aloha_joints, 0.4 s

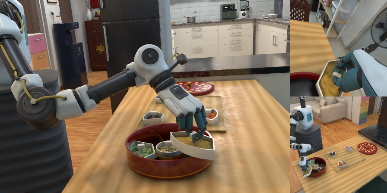R joints 17 40 93 8 -86 70, 484 -542 900, 15 5 -99, 37 -93 1, 8, tips 15 36 124, 24 58 125, 6 58 125, -10 42 56, -22 41 51. Torso joints 339. Base. Camera 182 -1172 1215, 26 92 -28, 95 -30 -8
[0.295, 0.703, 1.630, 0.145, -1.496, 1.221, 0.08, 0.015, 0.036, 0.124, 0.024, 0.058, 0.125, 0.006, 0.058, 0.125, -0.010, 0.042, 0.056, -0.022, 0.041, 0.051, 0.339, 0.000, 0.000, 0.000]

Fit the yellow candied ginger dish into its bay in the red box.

[0.173, 0.875, 1.699, 0.506, -1.224, 0.887, 0.00, 0.017, 0.048, 0.120, 0.023, 0.053, 0.123, 0.006, 0.053, 0.122, -0.011, 0.043, 0.056, -0.021, 0.041, 0.051, 0.339, 0.000, 0.000, 0.000]
